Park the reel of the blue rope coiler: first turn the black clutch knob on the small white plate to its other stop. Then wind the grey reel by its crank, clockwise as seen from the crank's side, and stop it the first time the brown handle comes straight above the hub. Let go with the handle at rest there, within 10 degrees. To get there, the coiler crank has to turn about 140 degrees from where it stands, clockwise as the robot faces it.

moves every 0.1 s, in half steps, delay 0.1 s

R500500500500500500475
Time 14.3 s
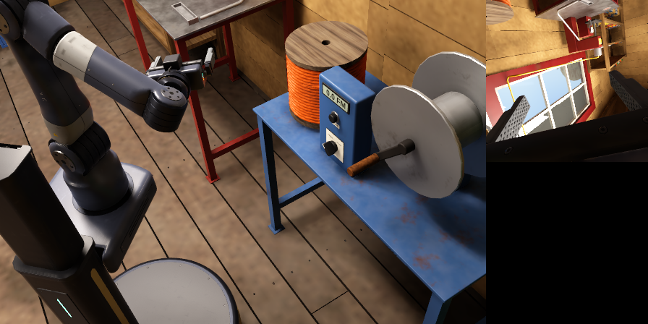C545 R448656485505517598400508503110e379605461

R507510505495498495500
R519524511486496486500
R532544514477494475500
R544560520466492463500
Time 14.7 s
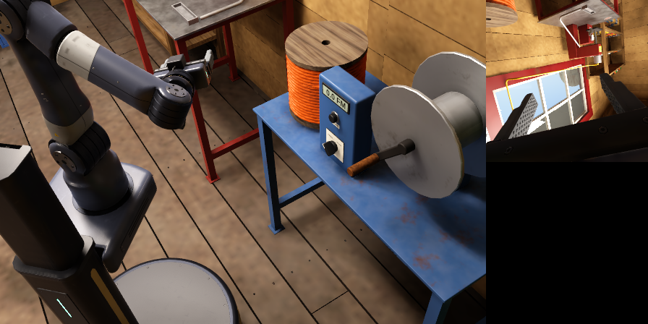C545 R451660487504523597401516500085e380605460

R550566523461492459500
R546564522461492459500
R544564520459490458500
R544560518459490458500
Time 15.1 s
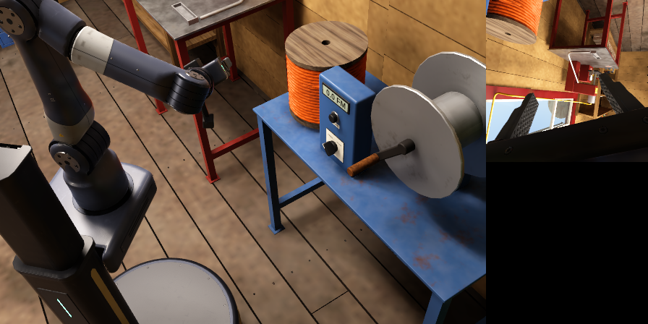C545 R461674491509547588411543486085e384605460

R544560520459490458500
R542558518459488460500
R540558517457488462500
R540556515457486462500
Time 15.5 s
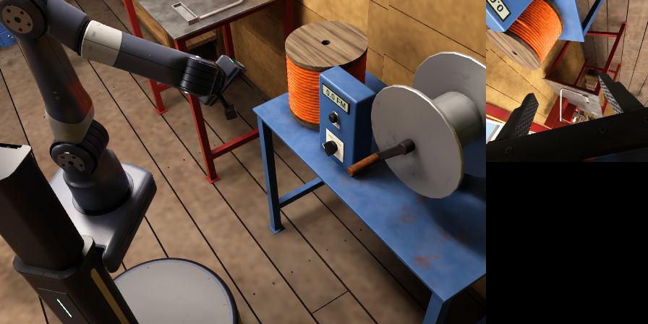C545 R470687496519568571430560462085e385606461

R540556515458486462500
R540556515458484462500
R541556513457484462500
R541554513457484462500
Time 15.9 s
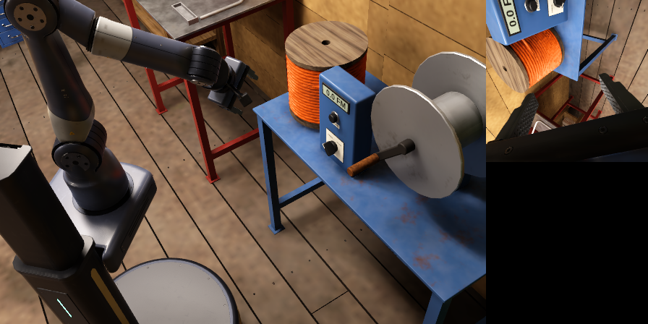C545 R479700499534579551454561435085e388606463

R539554513458482462500
R541556511458480462500
R541556509460482463500
R541558509461480461500
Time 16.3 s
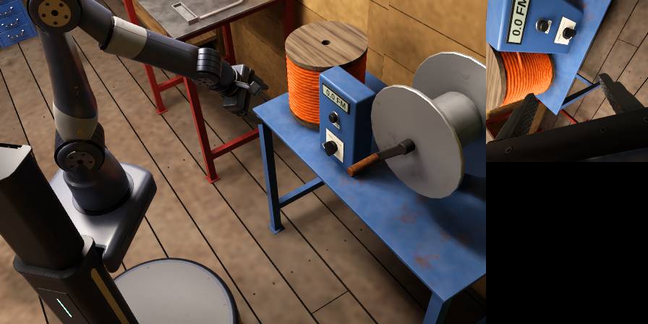C545 R488712502551580532481547414085e396607467

R541560511463478459500
R541562509463478459500
R541562507465478459500
R539560507465474459500
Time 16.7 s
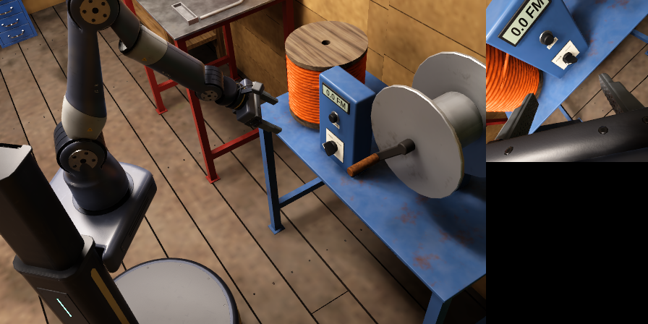C545 R497725505570568521507522403085e410613474

R538558505467472461500
R538560505469470460500
R538560505471470458500
R536560505471470458500
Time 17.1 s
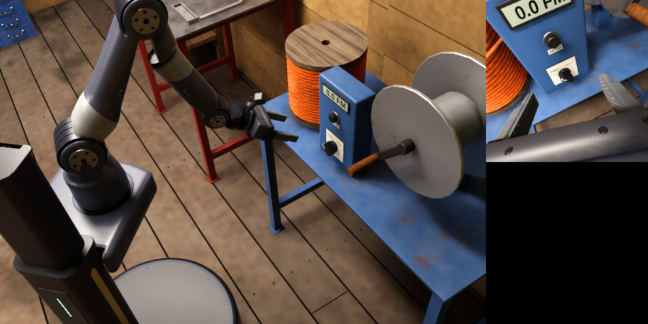C545 R505738506583550523530493405085e430625482

R532560502473470458500
R530560500473470458500
R530560500473470456500
R528560500474472454500
